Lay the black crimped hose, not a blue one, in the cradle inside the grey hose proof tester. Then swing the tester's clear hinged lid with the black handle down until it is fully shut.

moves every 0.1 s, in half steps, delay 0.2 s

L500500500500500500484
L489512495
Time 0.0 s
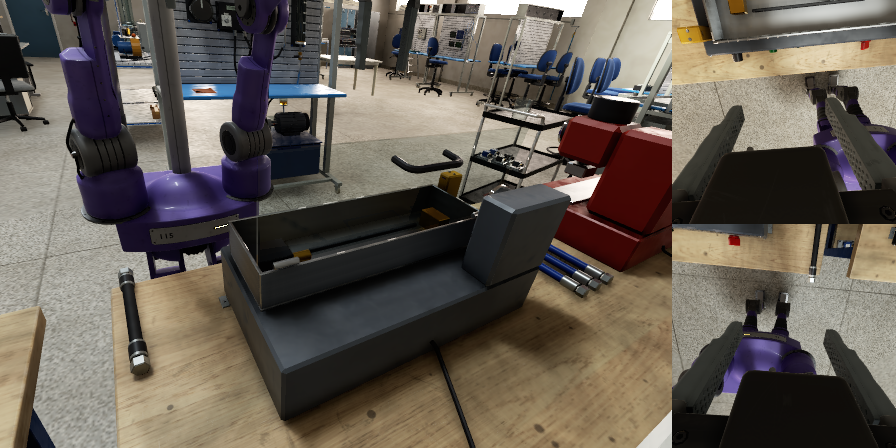C530 R431506393500600500413500451080e376500447 L521521422500600500413500451080e458502486

L474530489498500499500
L457548482498500496500
L441564476498500496500
L435572471497500498500
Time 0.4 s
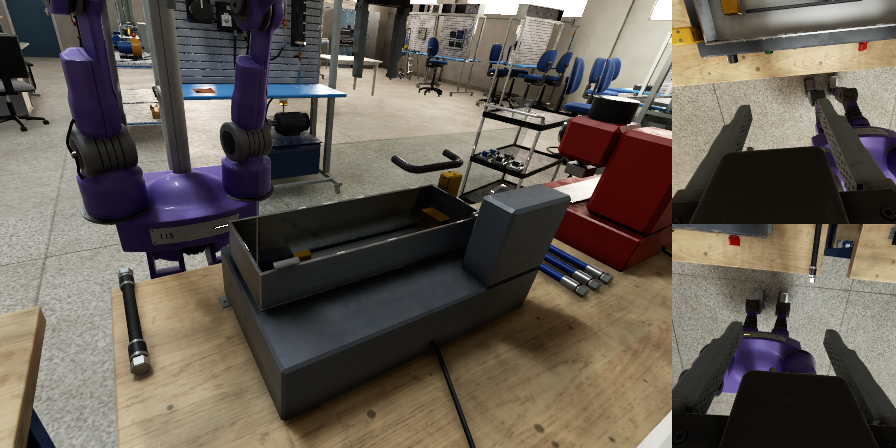C530 R431506393500600500413500451080e376500447 L516528420501600499413501451064e451500491

L436572469497498498500
L435572471497498498500
L433572470497500498500
L433570470496500499500
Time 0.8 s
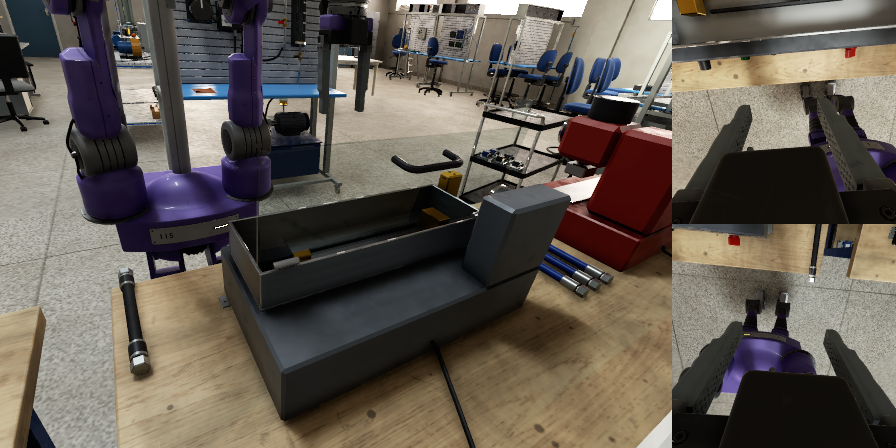C530 R431506393500600500413500451080e376500447 L503542414504600497414502450064e445498499

L434570468494500501500
L434572468494500501500
L434572468496500502500
L433572470495500504500
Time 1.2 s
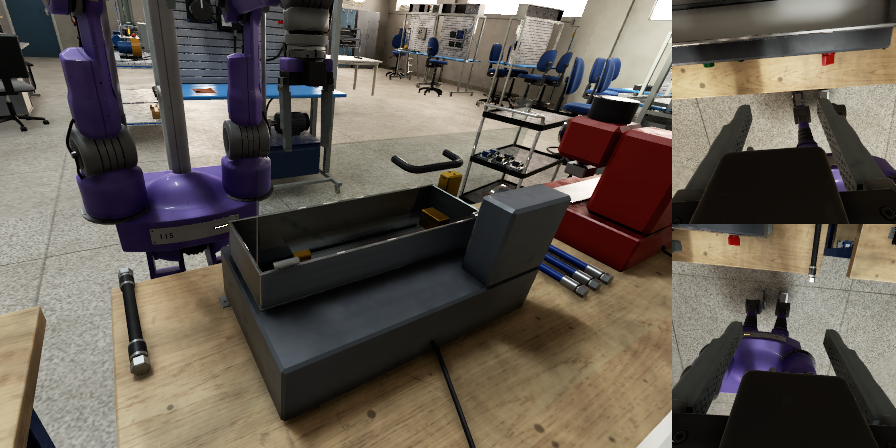C530 R431506393500600500413500451080e376500447 L489558408505600494414501450064e442498505

L434572468495500504500
L434572468497500505500
L433570467497498505500
L428564467497498505500
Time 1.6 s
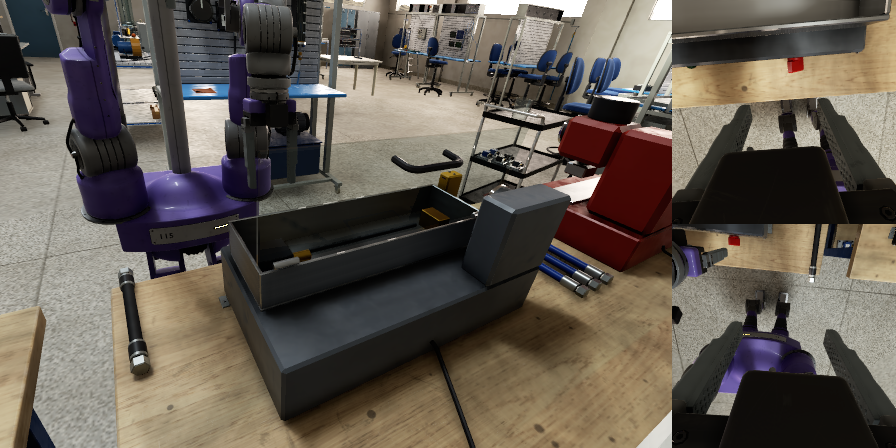C530 R431506393500600500413500451080e376500447 L474574401503600491414498450064e443498506

L423556463499500504500
L420548461
L417542458504500501500
L414534459
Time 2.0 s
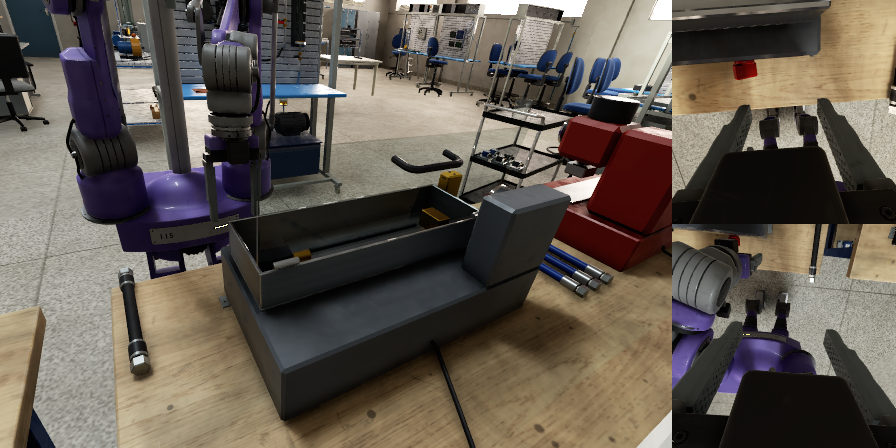C530 R431506393500600500413500451080e376500447 L458588393501599490414496449064e445498500

L412526455504500501500
L411522457506500502500
L412518455509500501500
L418514457507498500500
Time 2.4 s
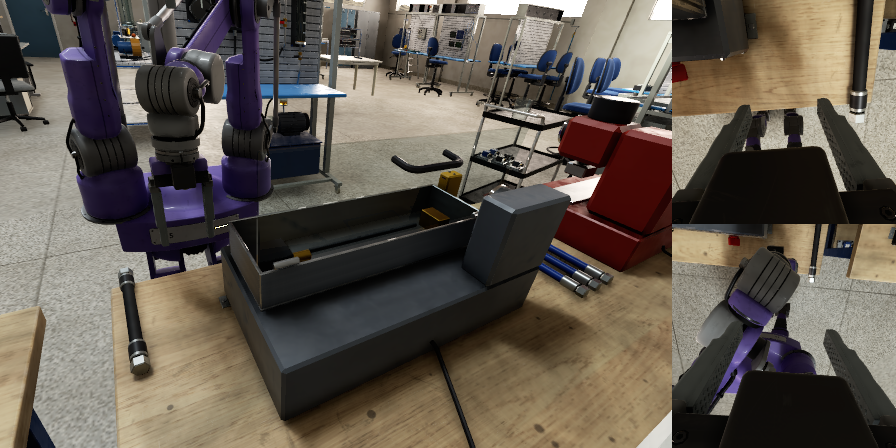C530 R431506393500600500413500451080e376500447 L439595384501600494414498449064e445500487

L424512461506498502500
L440510470505500503500
L459508478
L476504488502500501500
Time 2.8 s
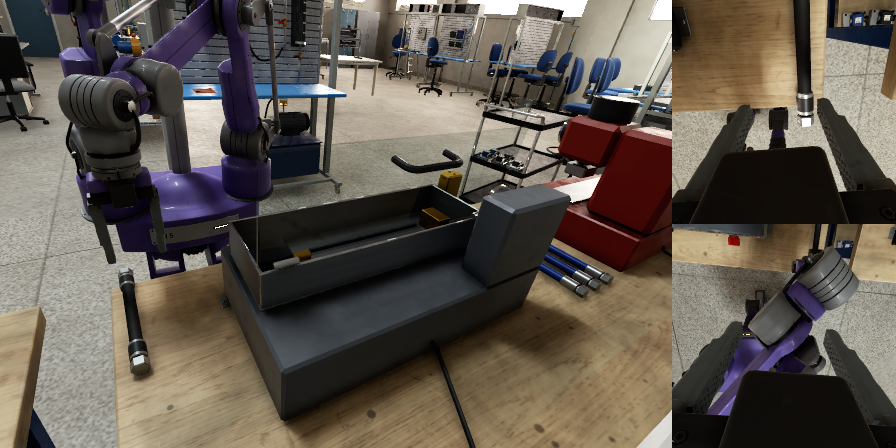C530 R431506393500600500413500451080e376500447 L421598375501600499415500448064e440504473

L489502495
hold
hold
L504502498500500500480
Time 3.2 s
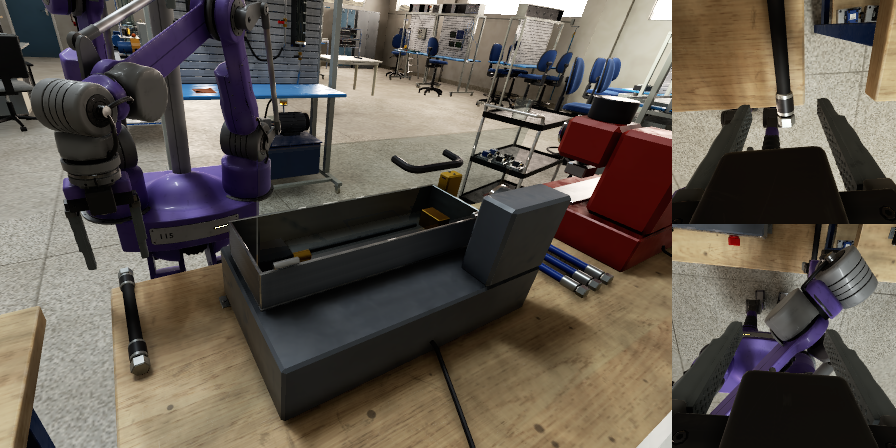C530 R431506393500600500413500451080e376500447 L416599372500600500415500448064e438506468

L512514484
L520528468
L528538454
L532540447499500502500
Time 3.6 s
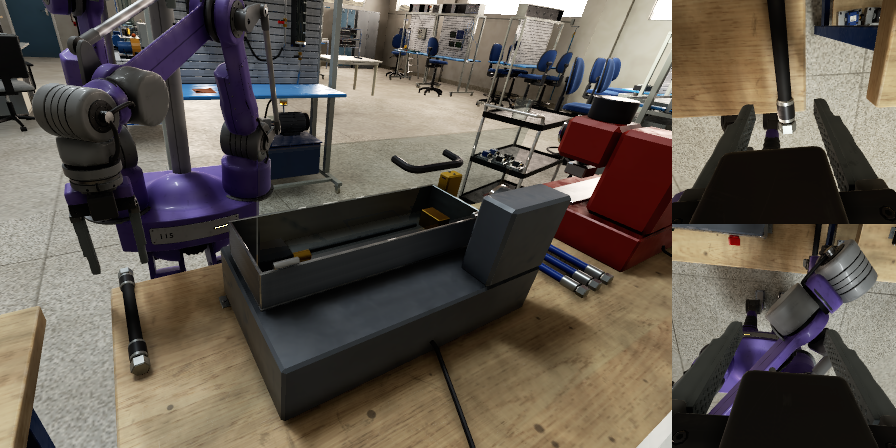C530 R431506393500600500413500451080e376500447 L418601370500600500415500448050e438507467

L528536456
L521530471498502499500
L510526482
L503524492
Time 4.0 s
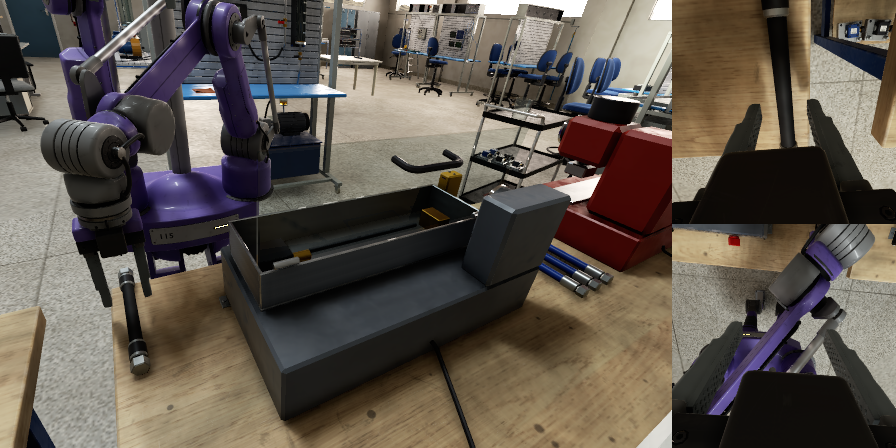C530 R431506393500600500413500451080e376500447 L425610359500600500414500448044e439514456

L501522498
L500520500
L500512500
hold
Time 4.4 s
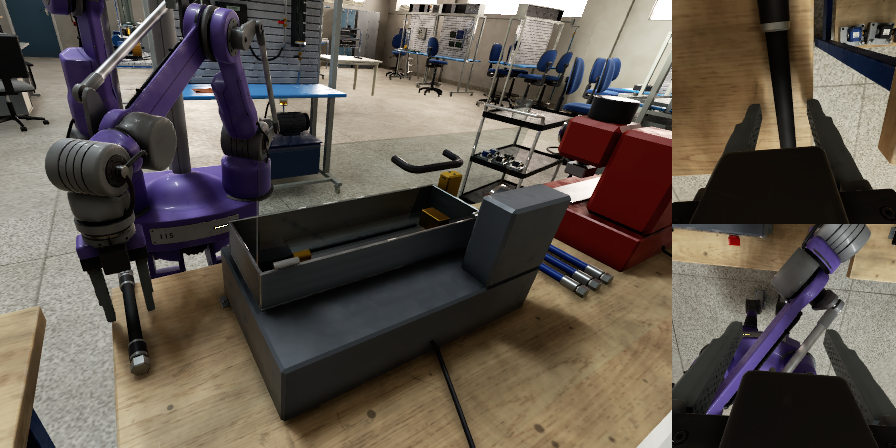C530 R431506393500600500413500451080e376500447 L425615358500600500414500449044e439515454

hold
L500500500500500500460
L500500500500500500460
L500500500500500500460
L500500500500500500469
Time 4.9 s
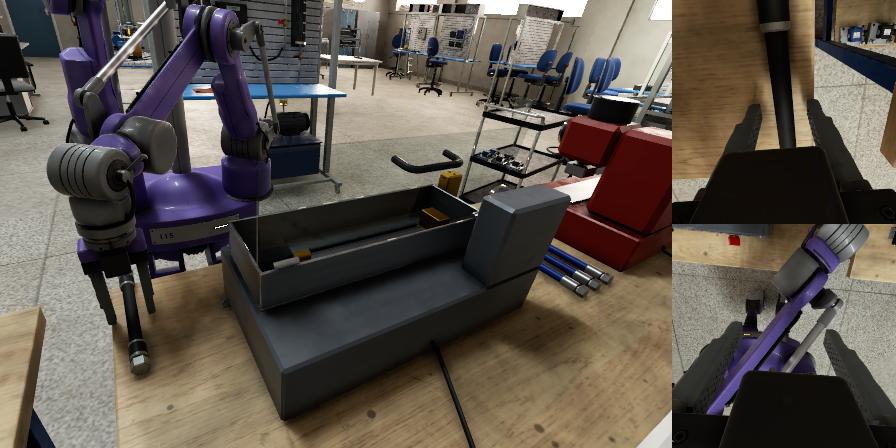C530 R431506393500600500413500451080e376500447 L425615358500600500414500449044e439515453

hold
hold
L500496500
L500478500
L500460503500496500500
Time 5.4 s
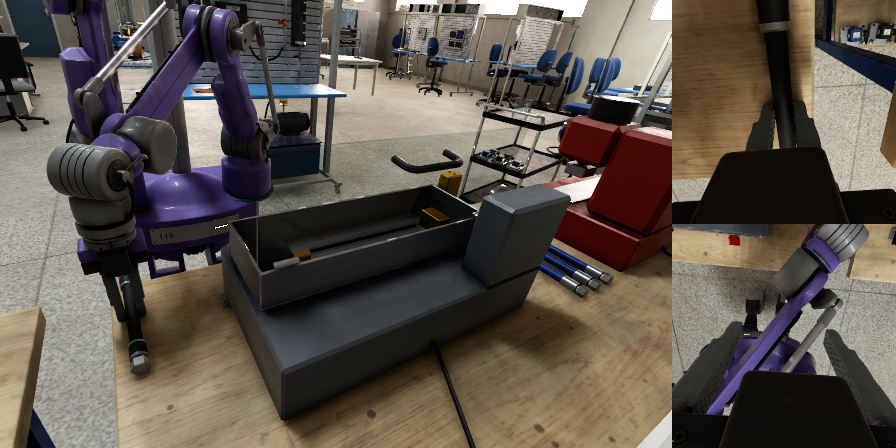C530 R431506393500600500413500451080e376500447 L425615358500600500414500449017e439515453

L499454512495490497500
L499454526492482494500
L496450554489476492500
L496446578487472491500
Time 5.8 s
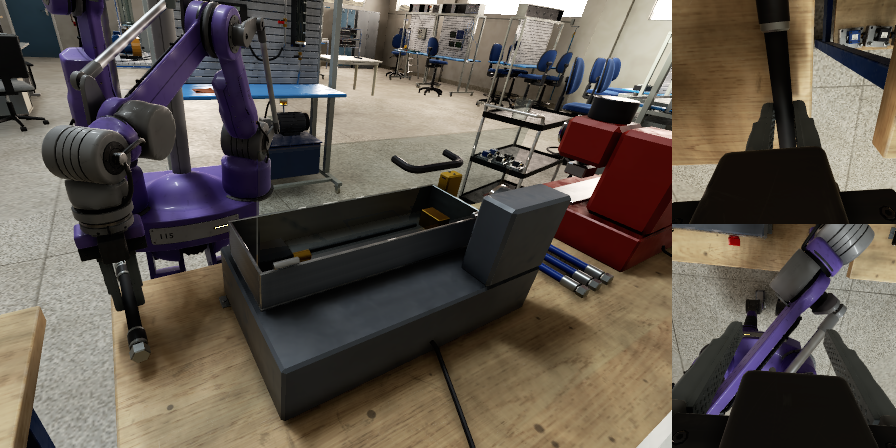C530 R431506392500600500413500451080e376500447 L425609359501600498416500445017e439513457

L503450593486470492500
L510458597485472494500
L522464597485472497500
L536468594484470501500
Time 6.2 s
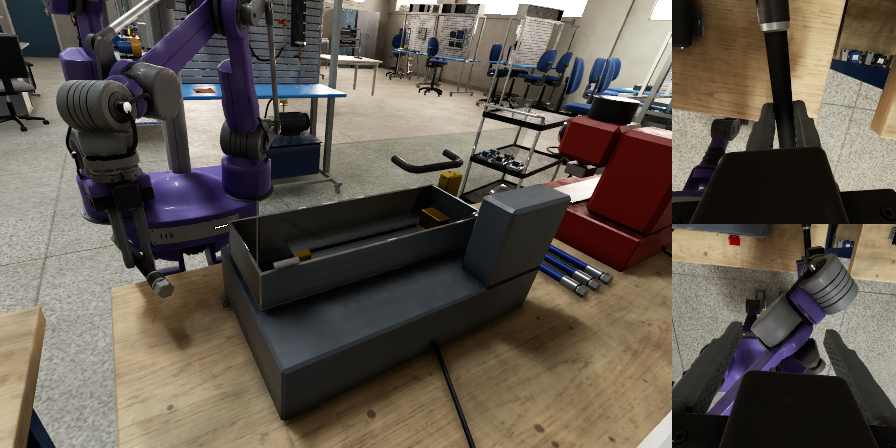C530 R431506393500600500413500451080e376500447 L425597377509599488431498427017e442501484

L555472585482470505500
L571476572483470507500
L585474557487468508500
L592468543490466510500
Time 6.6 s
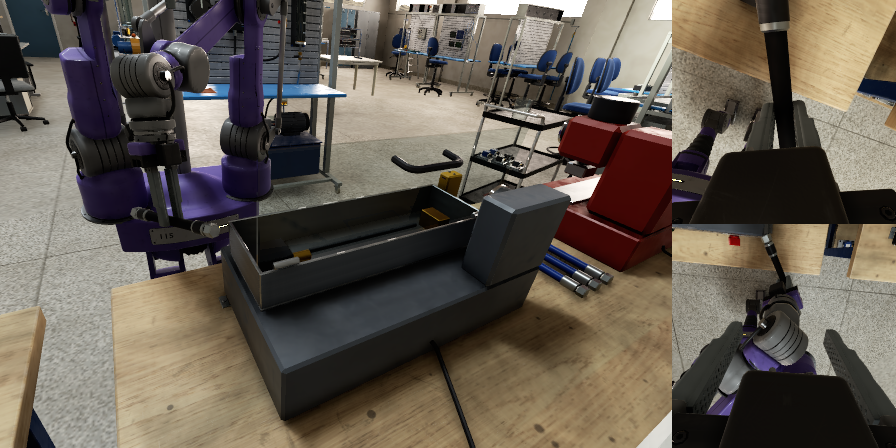C530 R431506393500600500413500451080e376500447 L435590397511597477449486415017e447498511

L595460525494466508500
L595452511498464506500
L593446500503466507500
L593444490507468507500
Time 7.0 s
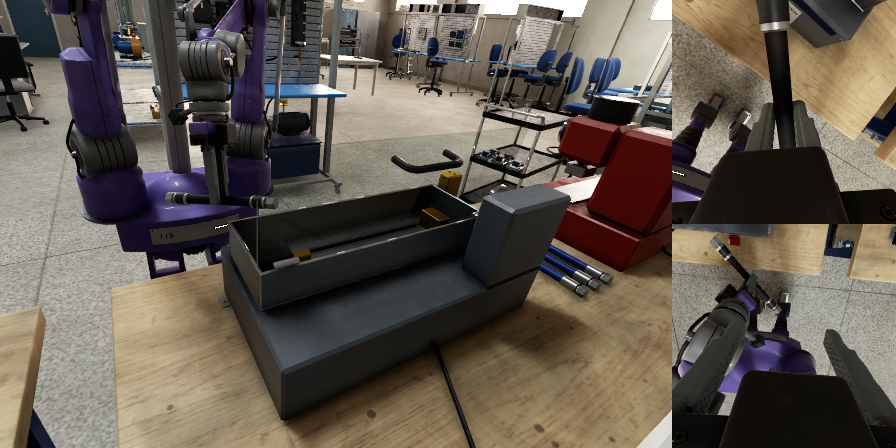C530 R431506393500600500413500451080e376500447 L455582405510596474474477406017e443500523

L594446481509470509500
L593450472509472509500
L593460468509476511500
L595470466511478512500
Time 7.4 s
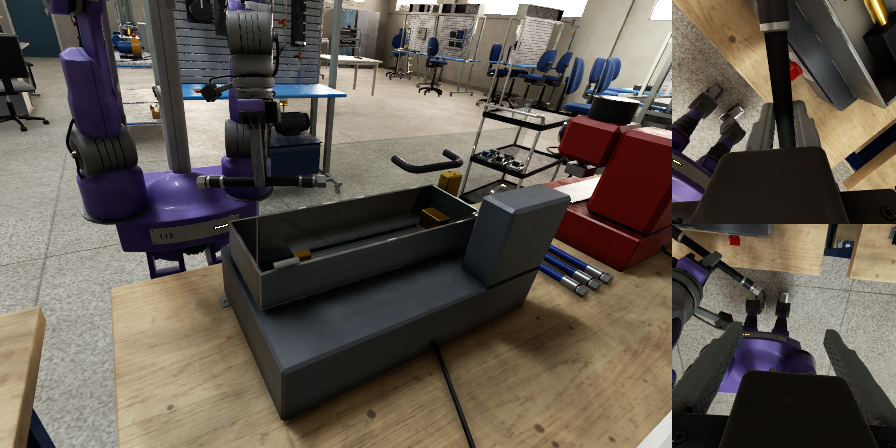C530 R431506393500600500413500451080e376500447 L476570403509598481499481402017e441498511

L599482464509476511500
L600494463510472510500
L600506465510470507500
L597518466511468505500
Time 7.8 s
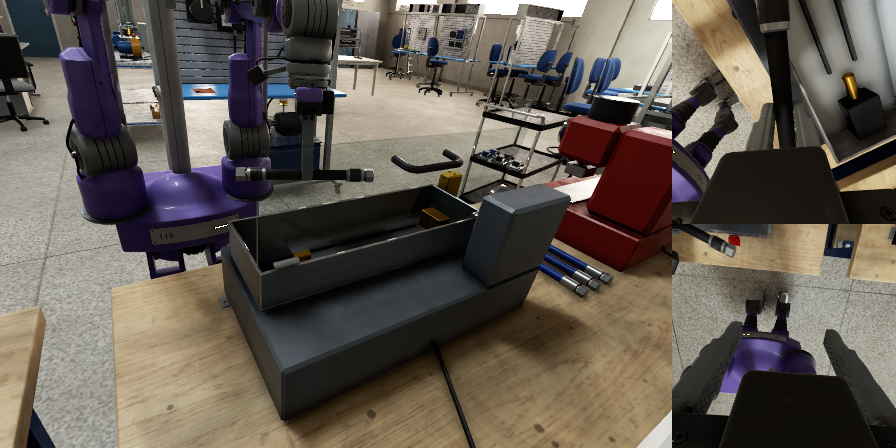C530 R431506393500600500413500451080e376500447 L494565396503599489516488402017e446499496

L591532471510466502500
L581542476507470500500
L555540485506480499500
L527532492503490500500
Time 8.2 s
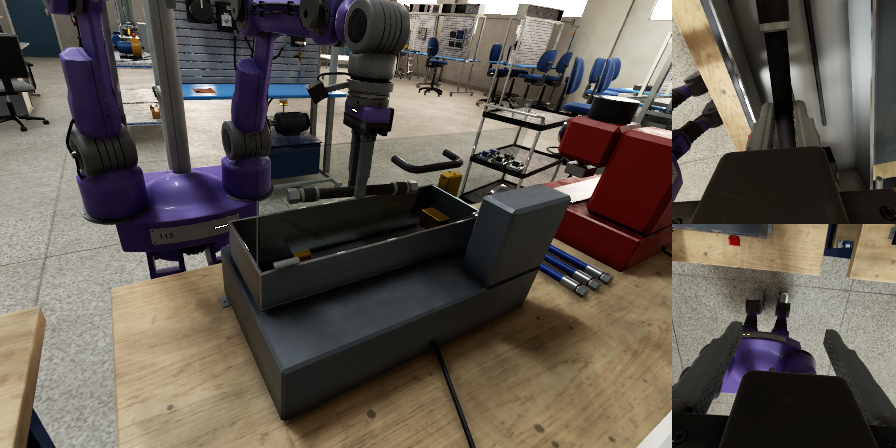C530 R431506393500600500413500451080e376500447 L516569389499600498540498408017e459505477

L510522497
L503514500498498499500
L500506500
hold
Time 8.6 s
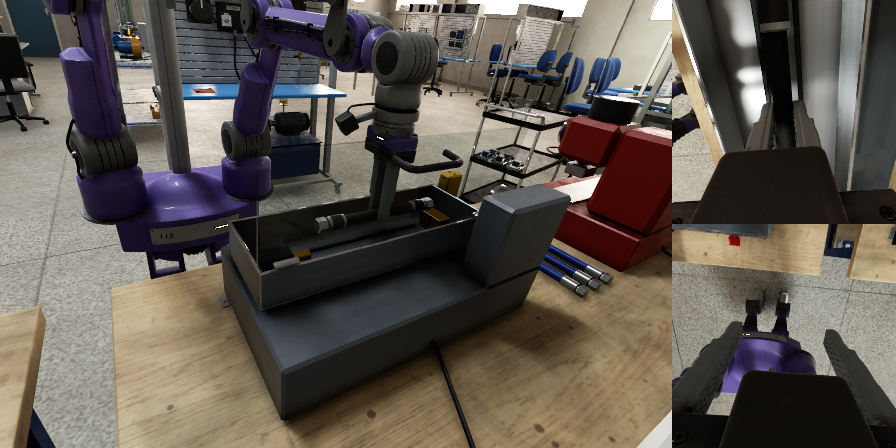C530 R431506393500600500413500451080e376500447 L524577386500600500549500413017e464508472

hold
L497524500502500501500
L497546500503500500500
L498546499
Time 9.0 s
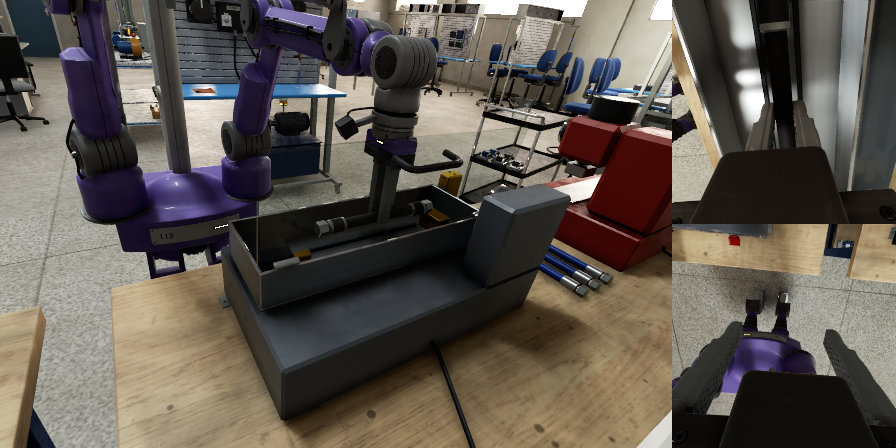C530 R431506393500600500413500451080e376500447 L524578386500600499549500413017e464508471

L500532500
L499522502
L499514502
hold
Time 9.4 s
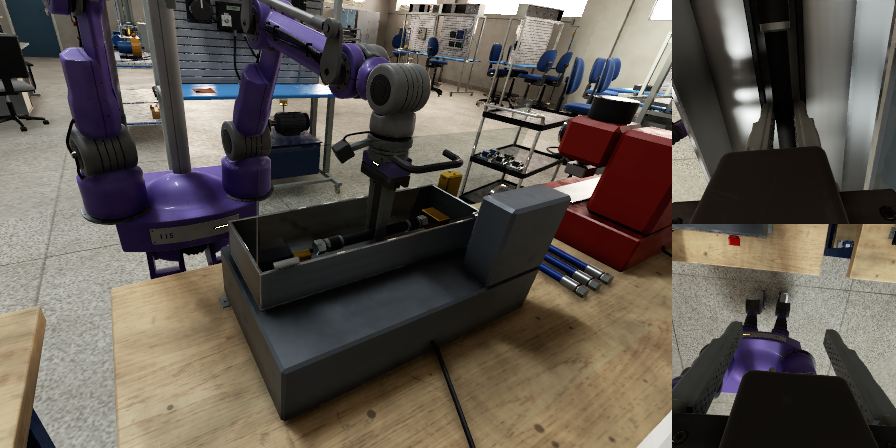C530 R431506393500600500413500451080e376500447 L524587386500600501549500413017e464509471

hold
L500500500500500500540
L500498500500500500540
L500496500500500500540
L500492500500500500540
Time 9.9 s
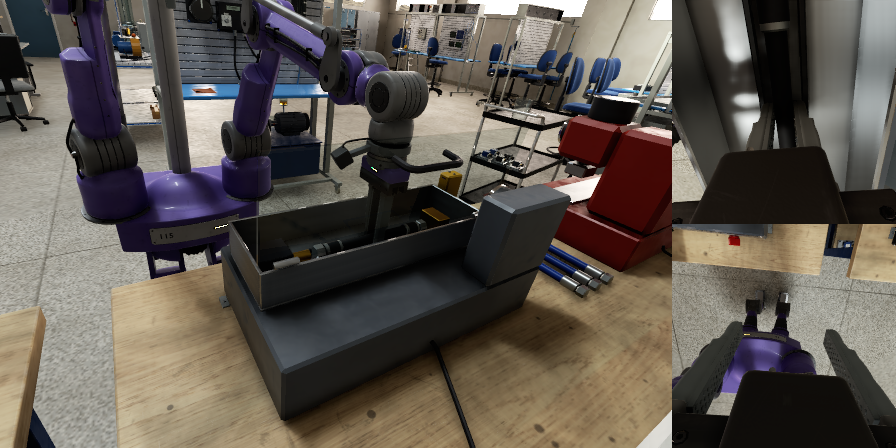C530 R431506393500600500413500451080e376500447 L523589386500600500549500413017e465509470

L500478500500500500540
L500456500500500500533
L500428500496500499500
L500404500492502497500
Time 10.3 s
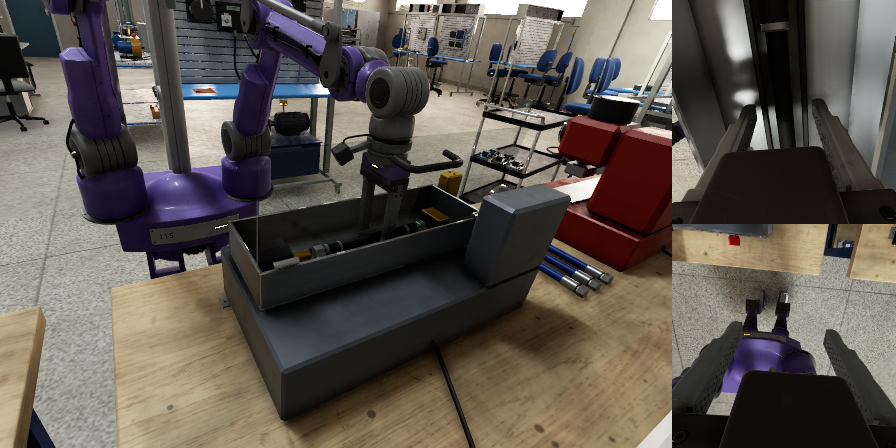C530 R431506393500600500413500451080e376500447 L524585386500600500549500413067e464509471

L499394502491502496500
L495394504491502496500
L494394505491502499500
L493396503491502499500
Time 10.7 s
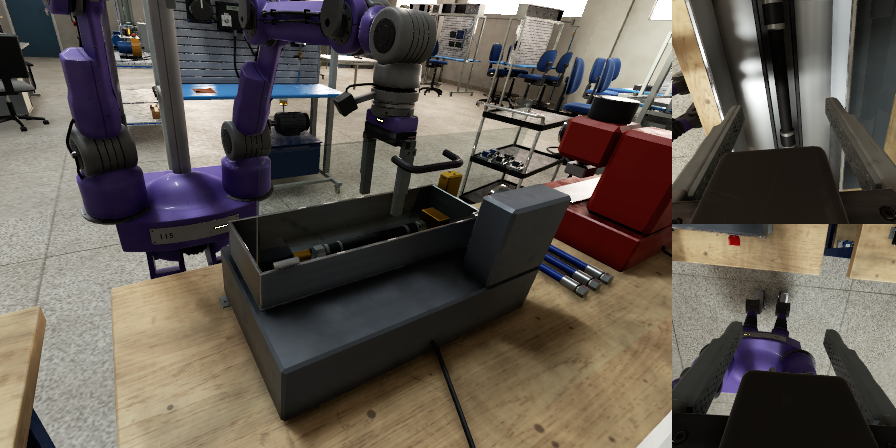C530 R431506393500600500413500451080e376500447 L523567387502600496549496413080e462507474

L499400487489502495500
L506406467486502492500
L511426456486500492500
L516450453487498491500
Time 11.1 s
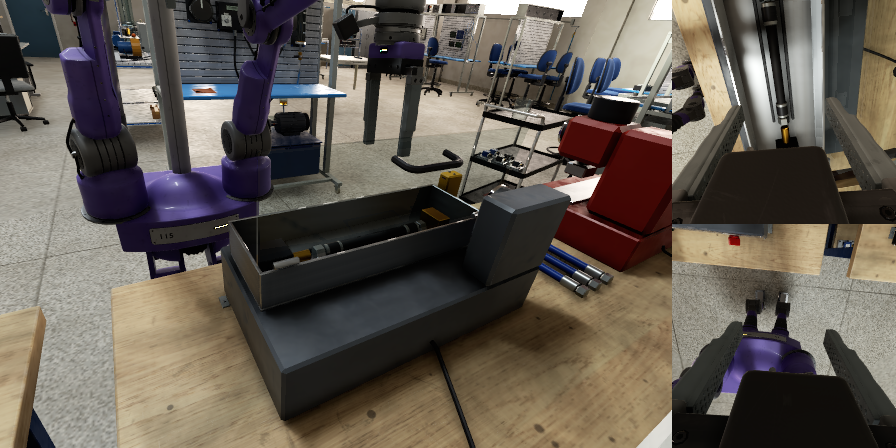C530 R431506393500600500413500451080e376500447 L522544386504599489547488413080e462507474

L517476451489498492500
L519496449489498492500
L522520445487498491500
L524538441487498491500
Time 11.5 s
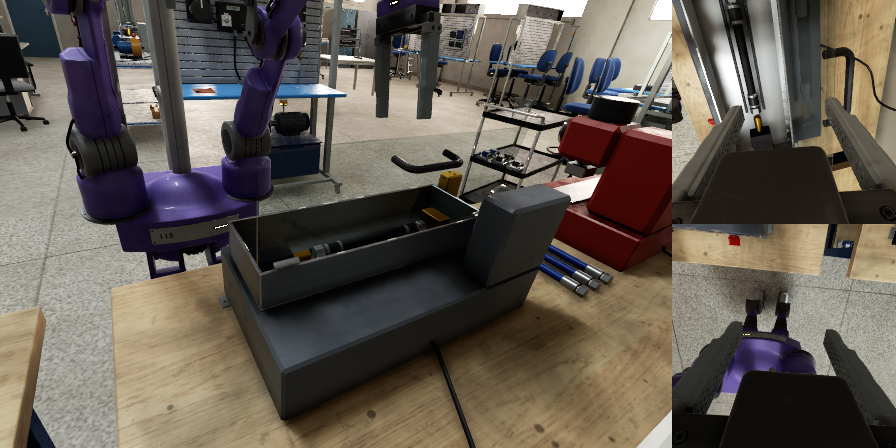C530 R431506393500600500413500451080e376500447 L526532375510597479547476415080e470515462

L520550451490498493500
L517556463493498495500
L512550476
L506536487
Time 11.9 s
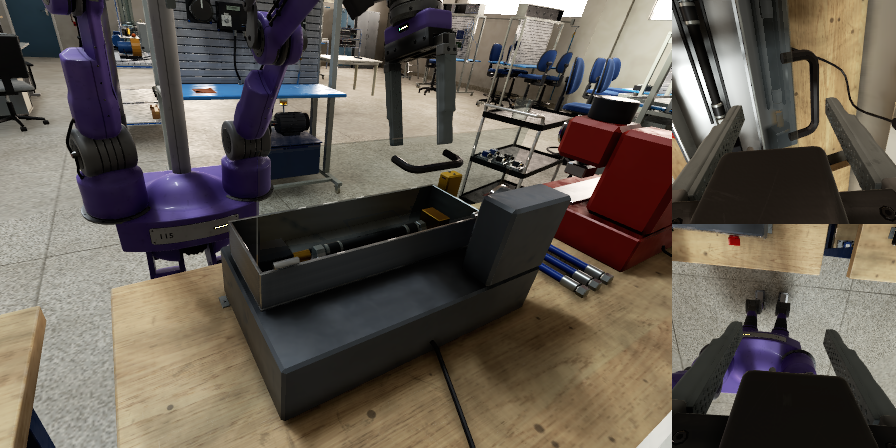C530 R431506393500600500413500451080e376500447 L530541364516594471546467418080e468514463

L503520495
hold
hold
hold
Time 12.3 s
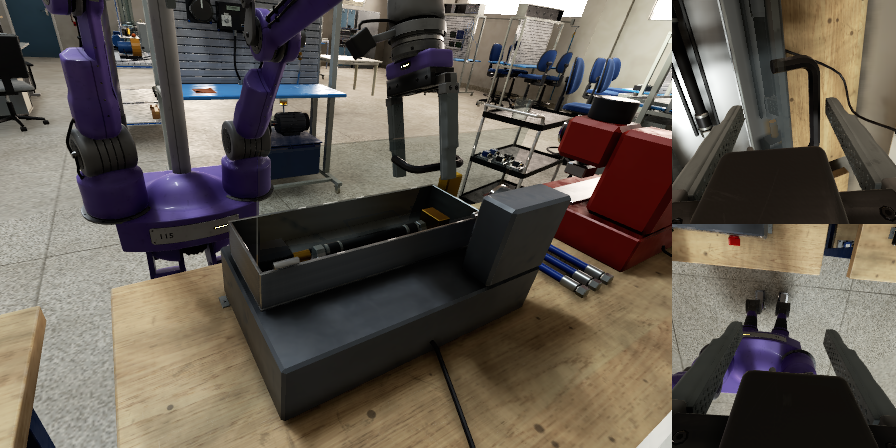C530 R431506393500600500413500451080e376500447 L532547361517594470546466418080e468514463

L492498514
L483496527
L474494543498500499500
L467494557498500499500
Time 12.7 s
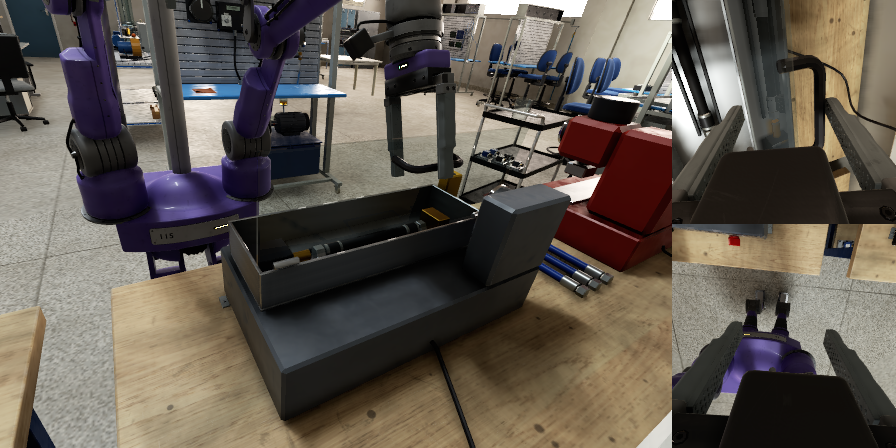C530 R431506393500600500413500451080e376500447 L530547364517594470546466418080e465511467

L462502568498500499500
L459510572498500499500
L460520570497500500500
L463528567497500500500
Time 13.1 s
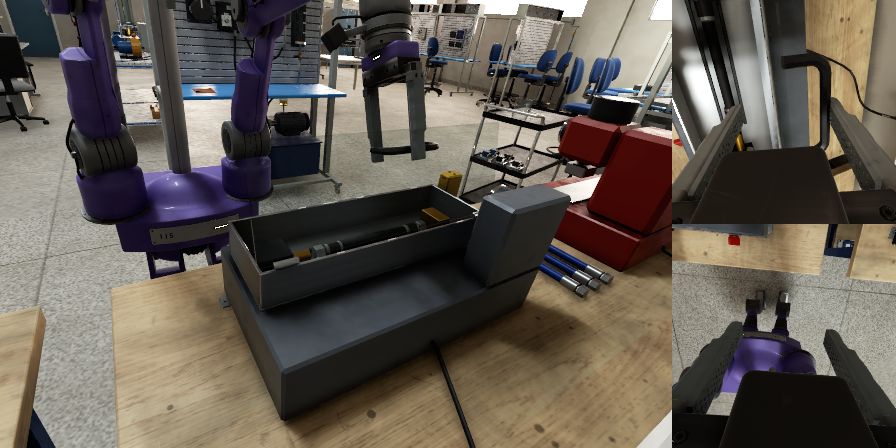C530 R431506393500600500413500451080e376500447 L523547377519593468545462419080e455502484

L465536563
L467544560500500500500
L470554553498500499500
L475560546498500499500
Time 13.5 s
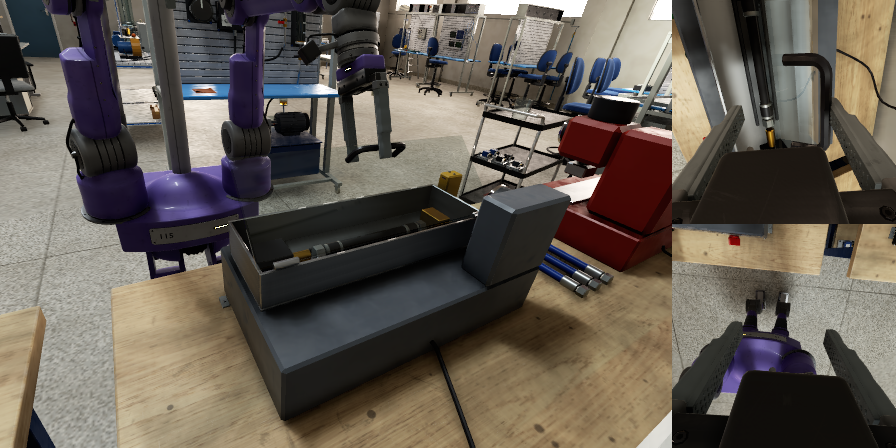C530 R431506393500600500413500451080e376500447 L516553390520592466545460420080e447499496

L480558535498500499500
L486552527498500499500
L490544518
L494536513500498500500
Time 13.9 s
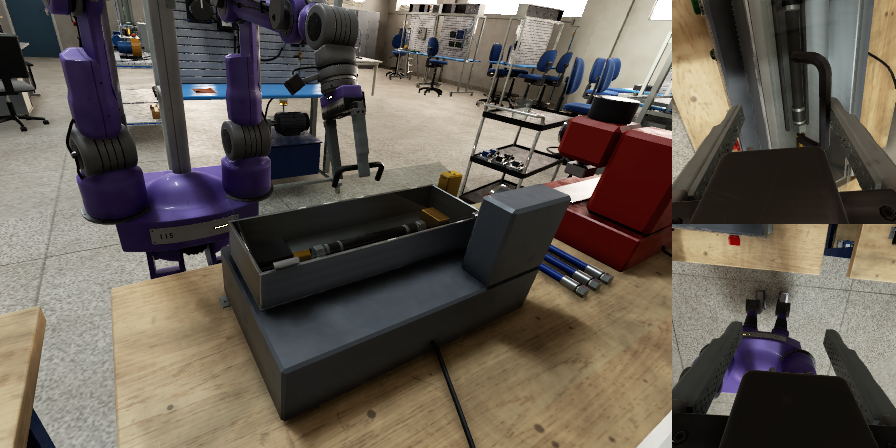C530 R431506393500600500413500451080e376500447 L510567399521591463544458421080e439498508

L496528509
L498520506498500499500
hold
L497508505
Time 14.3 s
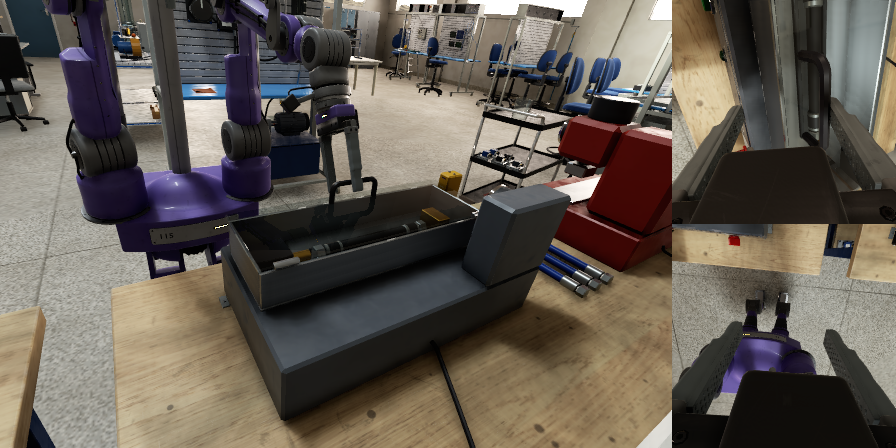C530 R431506393500600500413500451080e376500447 L510573401522590463544457422080e438498509

hold
hold
L499502502
L501496498
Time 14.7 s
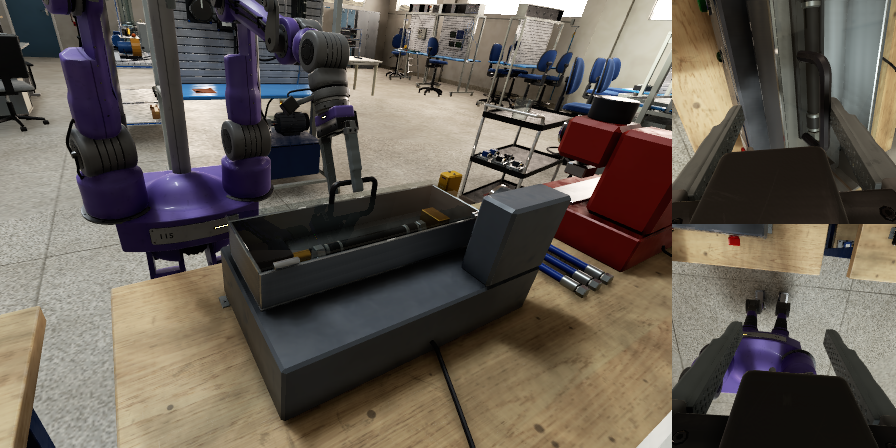C530 R431506393500600500413500451080e376500447 L510573401523589461544455422080e437498509

L503480492
L506460487
L505438489
L503420495
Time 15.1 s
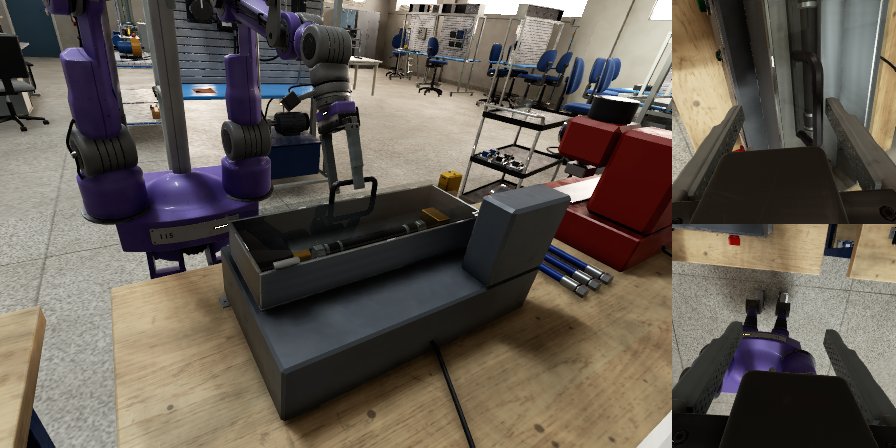C530 R431506393500600500413500451080e376500447 L510570400522590462544456422080e438498509

L500414500
L497416505
L495426507
L497442505
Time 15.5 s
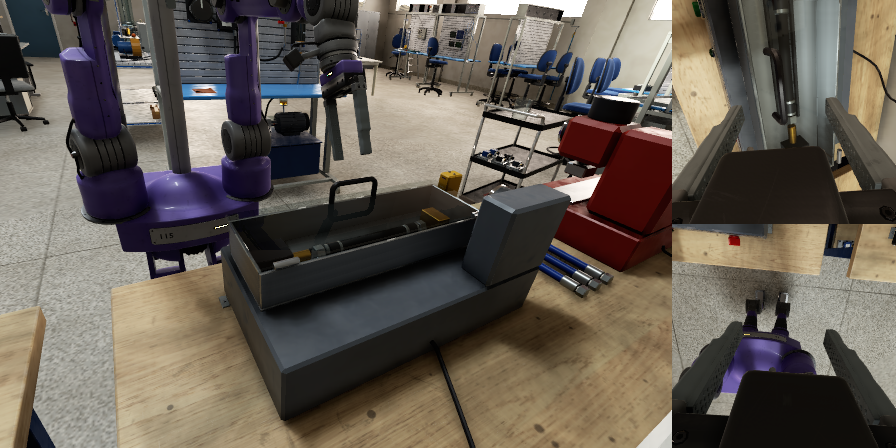C530 R431506393500600500413500451080e376500447 L510550399522590463544457421080e438498508

L499470504
L500492503
L500500500
hold
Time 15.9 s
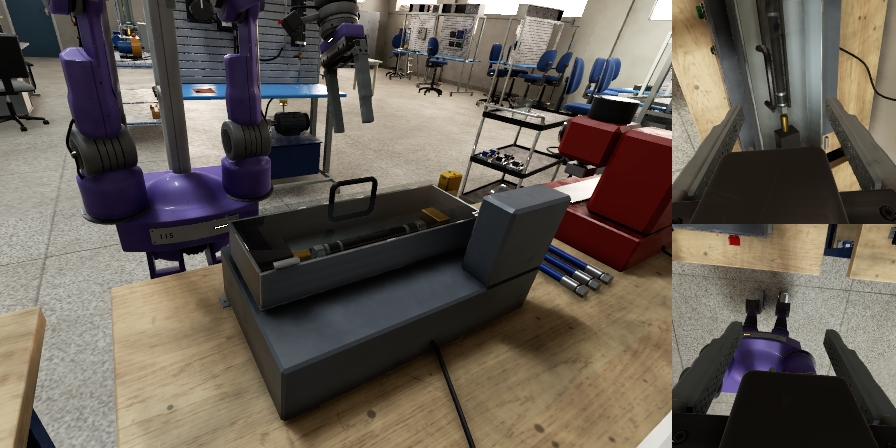C530 R431506393500600500413500451080e376500447 L510542400522590463544457421080e438498508

hold
hold
hold
hold
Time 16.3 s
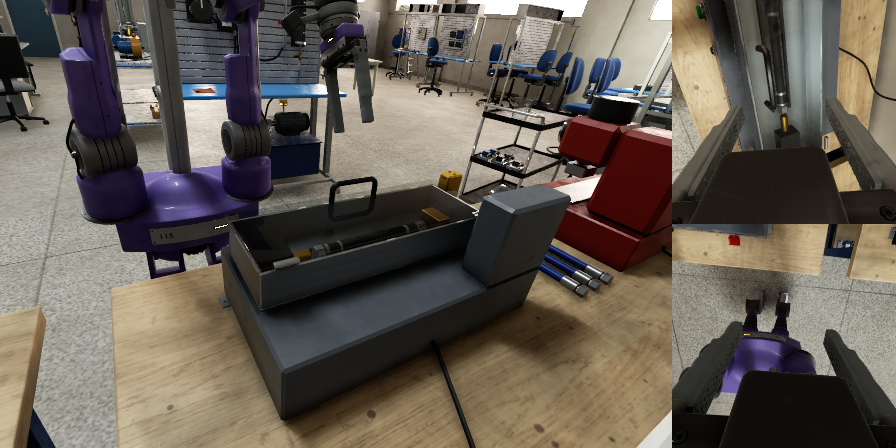C530 R431506393500600500413500451080e376500447 L510542400522590462544457422080e438498508

hold
hold
hold
hold
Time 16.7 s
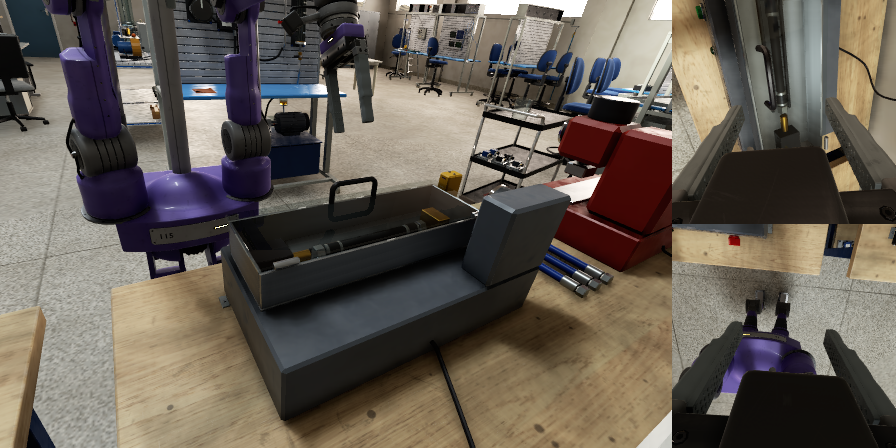C530 R431506393500600500413500451080e376500447 L510542400522590462544457422080e438498508

done
